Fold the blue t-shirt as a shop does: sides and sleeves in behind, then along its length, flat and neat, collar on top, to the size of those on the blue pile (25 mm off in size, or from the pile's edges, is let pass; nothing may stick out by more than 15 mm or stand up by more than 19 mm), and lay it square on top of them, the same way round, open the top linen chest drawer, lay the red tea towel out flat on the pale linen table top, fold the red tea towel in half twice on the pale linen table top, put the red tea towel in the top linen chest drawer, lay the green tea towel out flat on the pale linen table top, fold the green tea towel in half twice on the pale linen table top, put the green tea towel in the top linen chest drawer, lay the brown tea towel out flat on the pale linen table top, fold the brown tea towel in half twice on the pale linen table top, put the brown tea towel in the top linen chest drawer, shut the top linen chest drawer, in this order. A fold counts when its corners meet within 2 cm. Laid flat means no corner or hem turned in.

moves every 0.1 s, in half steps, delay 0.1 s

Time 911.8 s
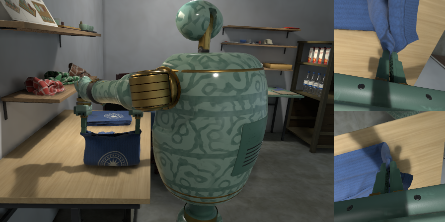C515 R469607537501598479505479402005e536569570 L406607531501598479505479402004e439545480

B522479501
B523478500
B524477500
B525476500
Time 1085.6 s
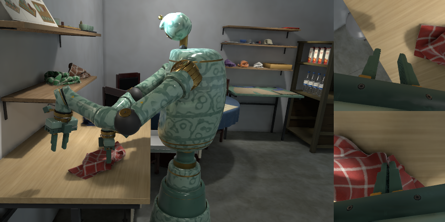C515 R436639525500600500530500405003e457572593 L396609483482598500561511578034e469565450

R491468519500478500500
R488470524500474500500e479482527
R489472529500474500500
R485470536500474500500
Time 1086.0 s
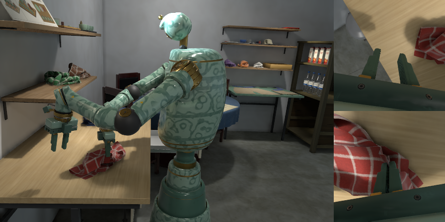C515 R434633529500600500546500411003e453569599 L396609483482598500561511578034e469564450

R481470540501474501500
R480472544501474501500
R480474547501474499500
R477474553501474499500
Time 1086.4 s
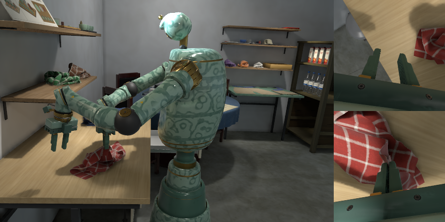C515 R430627538500600500562500422003e449566608 L396609483483598500561511578034e469564450

R475474559500474500500
R473474563500474500500
R472474567500474500500
R471476569501474501500
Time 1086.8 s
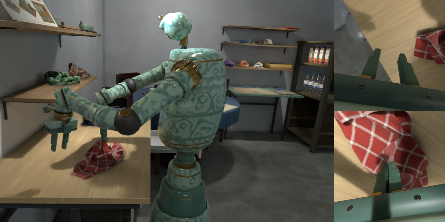C515 R424621551500600499576500435003e447563620 L396609483483598500561511578034e469564450

R472478567503476500500
R481486543503484500500
R493494516500494500500
hold
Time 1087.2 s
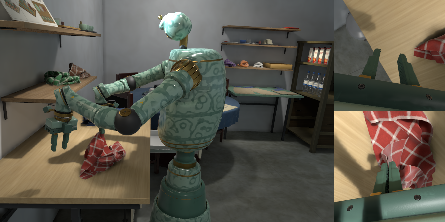C515 R420618561500600500583500445003e446561628 L396609483483598500561511578034e469564450

hold
hold
hold
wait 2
L523504514498500496506
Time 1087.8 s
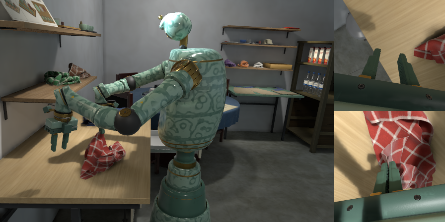C515 R420618561500600500583500444003e446562628 L396609483483598500561511578034e469564450

L545510526500500492513
L553512531501500490500e513512495
L552512530501500490506
L552512533500500492500
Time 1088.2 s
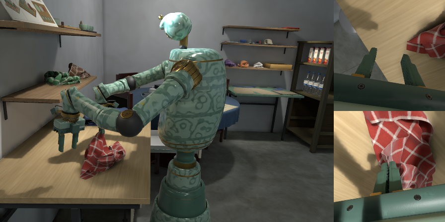C515 R420619561500600500583500444003e446562628 L406611489489599500562507578053e472566449

L552512533498500490507
L552510533500500489500
L552510533501500490506
L552510530501500490500
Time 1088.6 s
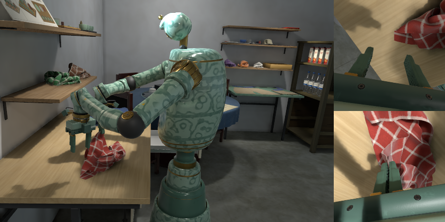C515 R420619561500600500583500444003e446562628 L417613496495600500562503578066e473567448

L550510528501500490500
L532506519
L512502508500500497500
L501500501
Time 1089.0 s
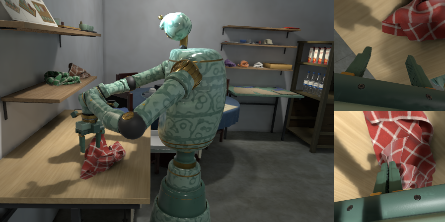C515 R420618561500600500583500444003e446562628 L424615500499600500562500578066e473567447

hold
hold
hold
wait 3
R496480504503486506500 L499498504506504506500
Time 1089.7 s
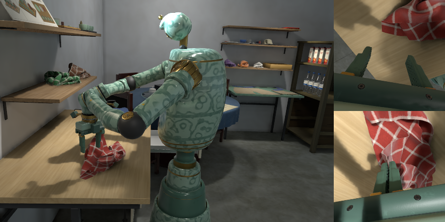C515 R420619561500600500583500444003e446562628 L424615500500600500562500578066e473567448

R492462509506470511500 L499500507514508511500
R490452510509464514500 L499500507517510514500
R489452509509466514500 L499498507517510514500
R489452509509466514500 L499498507517508514500
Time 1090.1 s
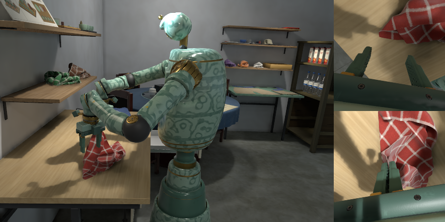C515 R417610562490599504593510465003e444556629 L423615501492599511567497574066e479569445

R488452510507464513500 L499500507517508514500
R488450510507464513500 L499500507517510514500
R489448509509466514500e496480510 L500498508519510515500
R489448509507466515500 L500498508517508514500
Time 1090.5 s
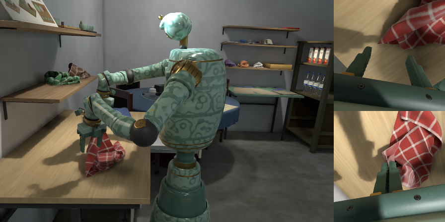C515 R415599564480598505597521491003e443551631 L423615503483595525573495568066e486572442

R489448509507466515500 L500498508517508514500
R488448510509466514500 L499498507517508514500e535516492
R489448509509466514500 L500498506517508514500
R487446507507466513500 L500498506516508515500
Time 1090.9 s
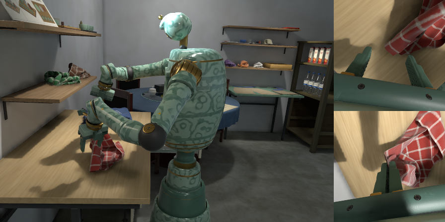C515 R412588566468595504594530517003e442546634 L422615504476589538577494563066e492574440

R487444507507466513500 L499498507516510515500
R487444507507466515500 L500498508517510514500
R489446509507466515500 L500498508517508514500
R488444510513468515500 L502498507517508514500
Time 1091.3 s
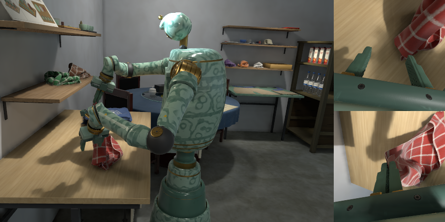C515 R409576568459591500583538542003e442542638 L422614506470581550582495557066e499576439

R486444512520472516500e496472499 L502496507517508514500
R488442510525474518500e494466492 L500496506517508514500
R488442510525476518500 L500496506517510514500
R486440512523476516500 L502496507517510514500
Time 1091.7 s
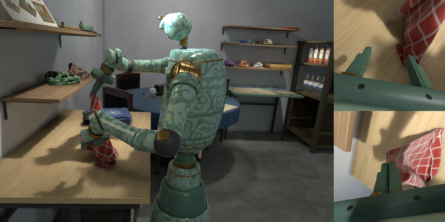C515 R406564570447585505568538563003e441535637 L422614507466571562586497551066e504578438

R488438513523474516500 L502496507517508514500
R489438512522474518500 L502496507517508514500
R486438512522476518500 L502496507517508514500
R485438510525476518500e501480501
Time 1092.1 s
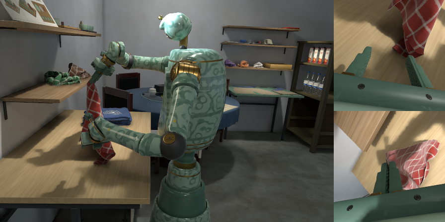C515 R403551572437577507550534580003e442528638 L422613509464559572589500545066e508581440

R486436509525476518500e500488500 L501500501503502503500
R488436510522474518500e502490504
R488436510522474518500e505478513
R488434510523474519500e507468515
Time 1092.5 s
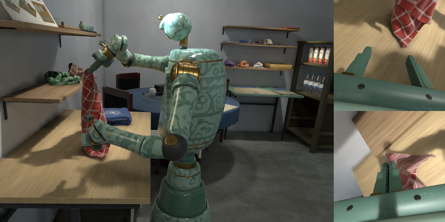C515 R400538574426567506529524593003e442524639 L422613509464557574590500544066e509581440

R488434510523476519500e506478511 L500498500
R486432509522476518500e503494508
R486432509523474516500e500506503
R486432509525474518500e500506503
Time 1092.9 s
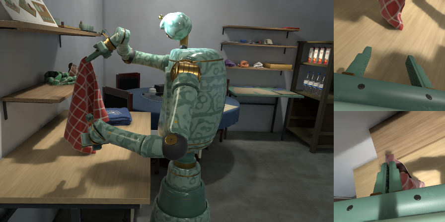C515 R397523576418557502509510599003e443522641 L422613509464557574590500544066e508581440

R487436507522476518500
R493456504513486512500
hold
hold
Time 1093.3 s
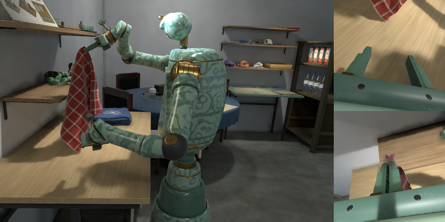C515 R395515577413550498498500600003e443522642 L422613509464557573590500544066e508581440

hold
hold
hold
R501500501 L503500503
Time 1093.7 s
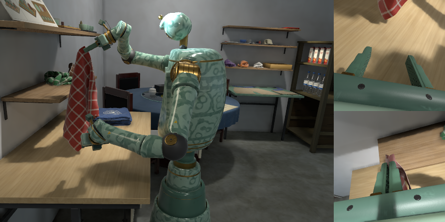C515 R395515577413550498498500600003e443522642 L422613509464557573590500544066e508581440

hold
hold
R503498500
hold
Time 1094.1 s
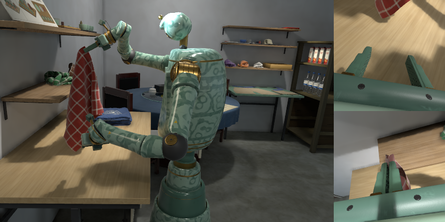C515 R395515577413550498498500600003e443522642 L423613509464557573590500544066e509581440

hold
hold
hold
hold
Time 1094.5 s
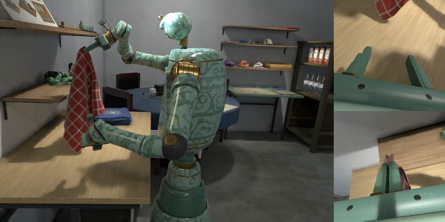C515 R395515577413550498498500600003e443522642 L423613509464557573590500544066e509581440

hold
hold
hold
hold
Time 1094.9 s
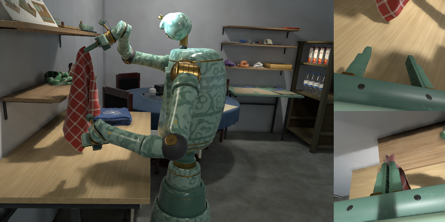C515 R395515577413550498498500600003e443522642 L423613509464557573590500544066e509581440

hold
hold
hold
hold
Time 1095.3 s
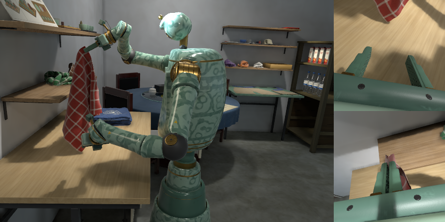C515 R395515577413550498498500600003e443522642 L423613509464557573590500544066e509581440

hold
hold
hold
hold
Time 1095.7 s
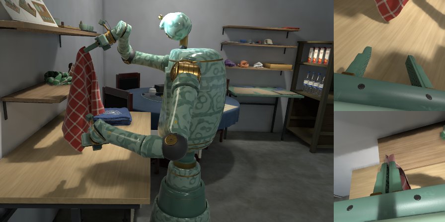C515 R395515577413550498498500600003e443522642 L423613509464557573590500544066e509581440

hold
hold
hold
hold
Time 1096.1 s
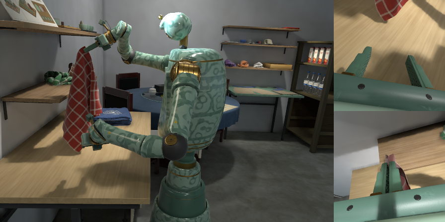C515 R395515577413550498498500600003e443522642 L423613509464557573590500544066e509581440

hold
hold
hold
hold
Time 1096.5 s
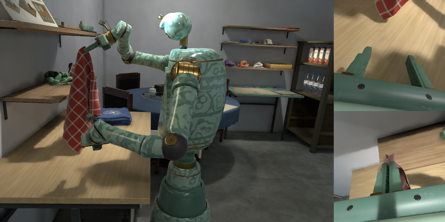C515 R395515577413550498498500600003e443522642 L423613509464557573590500544066e509581440

hold
hold
hold
hold
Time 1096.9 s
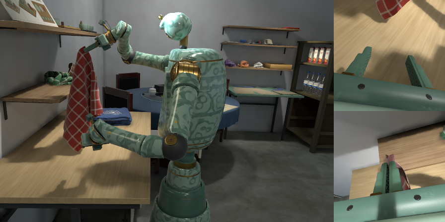C515 R395515577413550498498500600003e443522642 L423613509464557573590500544066e509581440

hold
hold
hold
hold
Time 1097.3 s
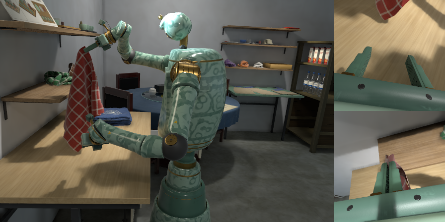C515 R395515577413550498498500600003e443522642 L423613509464557573590500544066e509581440

hold
hold
hold
hold
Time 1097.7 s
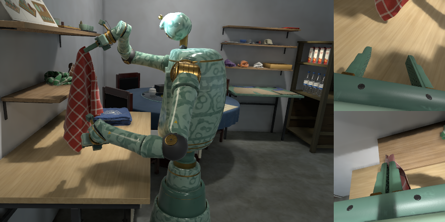C515 R395515577413550498498500600003e443522642 L423613509464557573590500544066e509581440

hold
hold
hold
hold
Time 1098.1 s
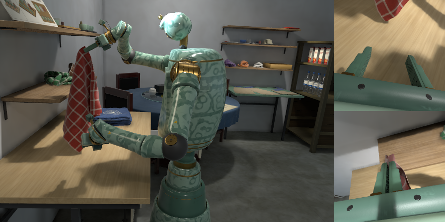C515 R395515577413550498498500600003e443522642 L423613509464557573590500544066e509581440

hold
hold
L500498503501500501500
L499488518506502503500
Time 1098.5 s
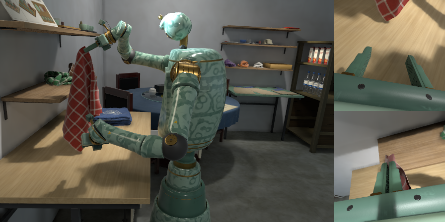C515 R395515577413550498498500600003e443522642 L422613509464557574590500544066e509581440

L497480538511502505500
L497474550514504505500
L497474550514504505500
L497474550516504507500
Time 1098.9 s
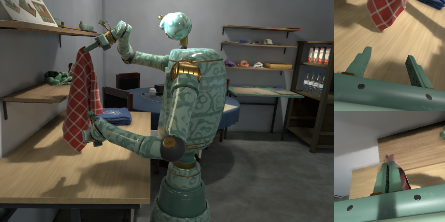C515 R395515577413550499498500600003e443522642 L422608518464549579591499542066e507585444

L497474550516504507500
L497472550514504508500
L497472550514504508500
L498474548514504505500
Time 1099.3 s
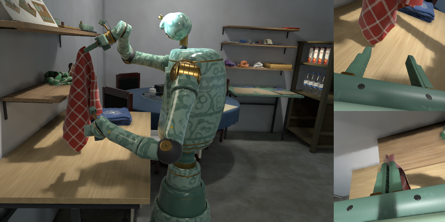C515 R395515577413550499498500600003e443522642 L421603529464538585592500539066e505589450

L497474547514504505500
L496472548516504507500
L498476545513504507500
L501486528507502504500
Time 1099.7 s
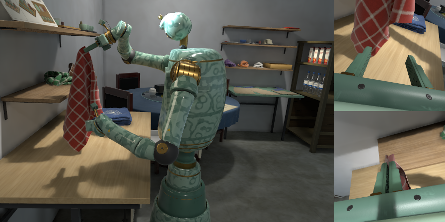C515 R395515577413550499498500600003e443522642 L420597539465527590593500536066e502593456

hold
L500498500
hold
L500498500
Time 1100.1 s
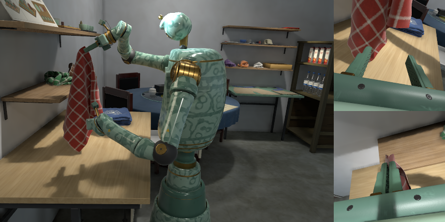C515 R395515577413550498498500600003e443522642 L420597540465526590593500536066e501594457

hold
hold
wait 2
R500500503490506499500 L500498500501498501500
R500500506477514498500 L499498499503496500497
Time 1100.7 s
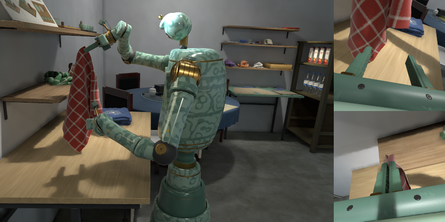C515 R395515578414550499500503600003e443522642 L420597540464526590593500537066e502594457

R500498506473518496500 L499498499
R499498504473518496500 L500496497500496500500
R499500504473520496500 L500496497500494500500
R502500504473518496500 L499498499501496501496
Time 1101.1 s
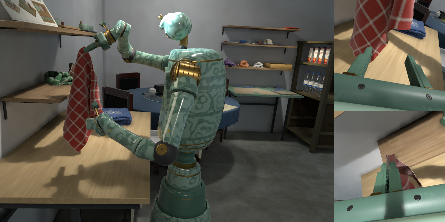C515 R395515579415552500514522597003e443520642 L419596540461525589592500540063e503594457

R502498504473518496500 L499496499501496501500
R499500504474518495500 L499496499500496500500
R499500504474520495500 L497496497500496500500
R500500503473520496500 L497498497501496501497
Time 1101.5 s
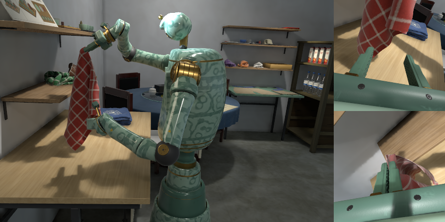C515 R395515579417555501528540588003e444518643 L419596539459524588591500542059e503594457

R502498504473518496500 L499496499501494501500
R502500504473518496500e501500501 L499496499e509508508
R500500503473518496500 L500496497501496501500e507508507
R499500501473518496500 L500498497501496501497
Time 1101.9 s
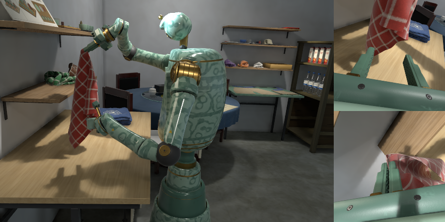C515 R395515580418557502540555573003e444517643 L418595539456523587589500545056e505596458

R499498504473518496500 L499496499500496500500
R502500504474518498500 L499496499500496500500
R502500504473518496500 L499496499501494501500
R500500503473520496500 L497496497503494500496
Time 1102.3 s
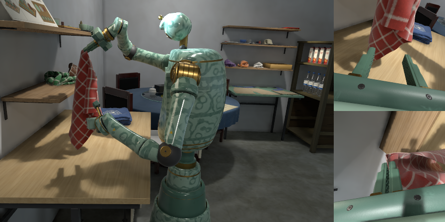C515 R394516581419559501550567555003e445516644 L418594538453522585587500548053e506596458

R499500504474520495500
R499500504474518495500 L500498497500496500500
R500500503473518496500 L500496497501496501500
R502498504473518496500 L497496497501496501497
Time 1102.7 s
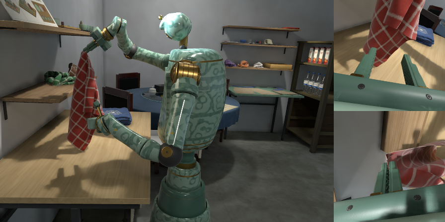C515 R394516582421562501558574534003e445514645 L417594538450522584586500551049e507596459

R500498503473518496500 L497496497501496501500
R500500503473518496500 L499498499500494500500
R500500503473518496500 L499498499
R500498503476518496500 L499496499501496501500
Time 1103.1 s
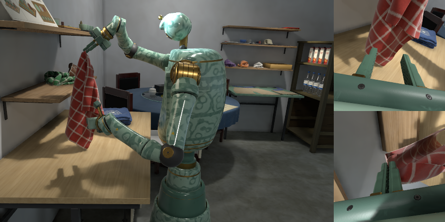C515 R394516582423564499563577510003e446513647 L417593537447521582584500554046e508597459

R500498503484512499500
L501498499500498500497
L503498500500500500497
L501500501
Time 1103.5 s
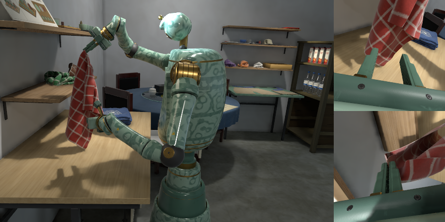C515 R394516583423564498564577502003e446513647 L416593537446520582584500555043e508597459

L500500500
hold
hold
hold
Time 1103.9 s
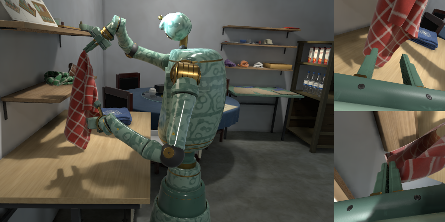C515 R394516583423564498564577502003e446513647 L416593537446520582584500555043e508597459

hold
hold
hold
hold
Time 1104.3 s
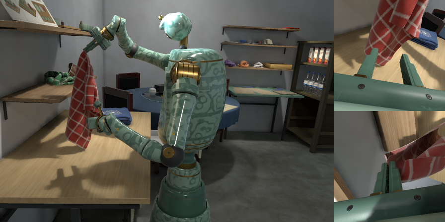C515 R394516583423564498564577502003e446513647 L416593537446520582584500555043e508597459

hold
hold
hold
hold
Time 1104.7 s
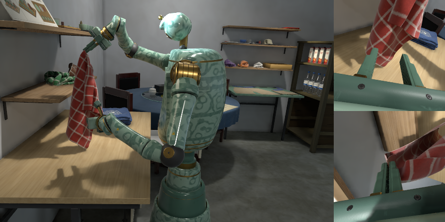C515 R394516583423564498564577502003e446513647 L416593537446520582584500555043e508597459

hold
hold
hold
hold
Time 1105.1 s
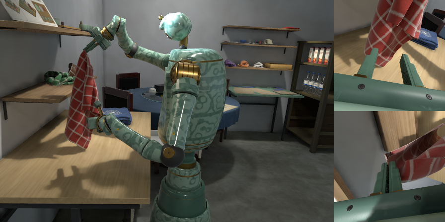C515 R394516583423564498564577502003e446513647 L416593537446520582584500555043e508597459

hold
hold
hold
hold
